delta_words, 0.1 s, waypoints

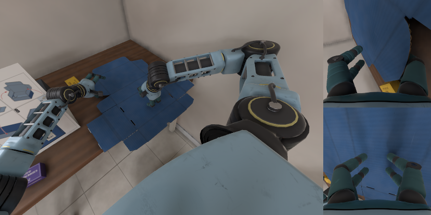R -68 473 384, -27 91 30, 62 40 -67, 40, tips 19 -28 131, 19 28 131, -19 28 131, -19 -28 131. L -328 464 468, 16 55 82, -23 83 -51, 61, tips 19 39 131, 19 -38 131, -19 -38 131, -19 38 131. Base. Head -39 55. Camera 1292, 0 82 57, 100 0 0

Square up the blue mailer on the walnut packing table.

R left 13 down 15 away 9 tipaway 4 tipleft 5t500500500m500501500r500500500 L right 1 up 2 tipaway 0 close 1t500499500i500500500m500500500r500500500 B499500500
